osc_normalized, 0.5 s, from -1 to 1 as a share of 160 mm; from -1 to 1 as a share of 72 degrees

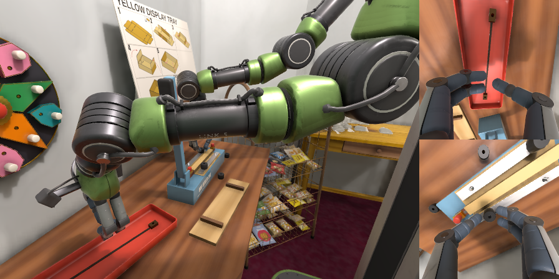R 564 -47 85, 2 4 -100, 47 88 5, 25, tips 0 -21 146, 12 21 147, -12 21 146. L 589 390 78, 7 -2 -100, 93 -35 7, 9, tips 0 14 129, 12 -13 131, -12 -13 131. Base. Camera 296 620 382, 31 -88 -35, -94 -34 2

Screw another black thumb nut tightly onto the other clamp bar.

[-0.003, 0.005, 0.006, 0.000, 0.000, -0.469, 1.00, 0.000, 0.083, -0.037, 0.000, -0.060, -0.024, 0.000, -0.064, -0.027, 0.000, 0.000, 0.000, 0.000, 0.000, 0.000, 0.86, 0.000, 0.000, 0.000, 0.000, 0.000, 0.000, 0.000, 0.000, 0.000, 0.000, 0.000, 0.000]
